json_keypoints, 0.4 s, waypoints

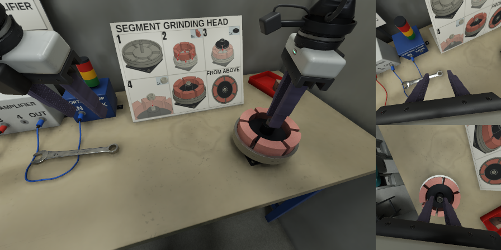R 412 -232 972, 0 0 -100, 96 -29 0, 30. L 416 200 1012, 35 -4 -93, -11 -99 0, 60. Base. Head -3 46. Camera 151 -5 1226, 70 -4 -72, -6 -100 0
{"right": {"points": [412.0, -231.9, 1092.1, 387.8, -224.8, 972.1, 435.7, -239.2, 972.0]}, "left": {"points": [373.2, 204.9, 1123.8, 411.5, 160.6, 1011.7, 419.9, 239.9, 1011.6]}, "base": [0.0, 0.0, 0.000], "head": [-0.060, 0.798]}

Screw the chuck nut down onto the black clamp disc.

{"right": {"points": [416.7, -233.9, 1090.9, 392.1, -228.1, 970.9, 440.7, -239.8, 970.8]}, "left": {"points": [373.2, 205.1, 1123.8, 411.1, 160.5, 1011.7, 420.2, 239.7, 1011.7]}, "base": [-0.7, -0.1, 0.000], "head": [-0.062, 0.797]}
